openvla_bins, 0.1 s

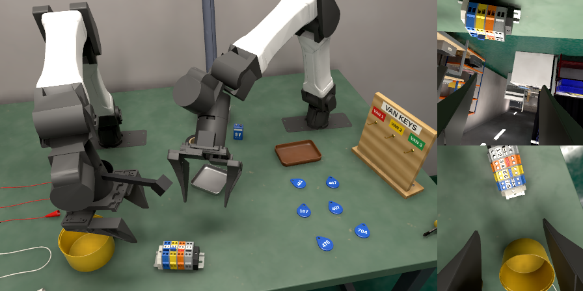R -149 140 669, 18 74 64, -12 67 -73, 75. L -25 102 692, -12 98 -18, 99 10 -12, 75. Camera 664, -1 -75 -66

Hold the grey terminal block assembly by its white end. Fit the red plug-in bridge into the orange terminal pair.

128 128 129 128 128 128 254 128 128 128 128 128 128 255
